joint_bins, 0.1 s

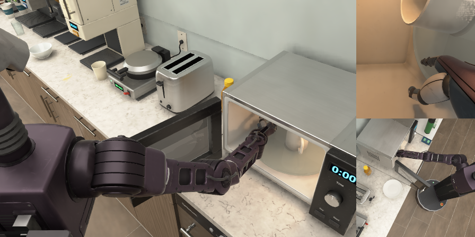R joints 28 31 10 35 -65 12 -143, 606 -527 127, 98 10 17, 19 -70 -69, 63, tips 14 41 101, 20 108 94, 3 126 89, -11 63 102, -23 59 91. Torso joints 865. Camera -300 -331 896, 76 10 -64, 5 -99 -10

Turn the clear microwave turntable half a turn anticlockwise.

117 135 111 145 129 115 149 208 128 128 128 128 128 128 128 128 128 128 128 128 128 128 128 128
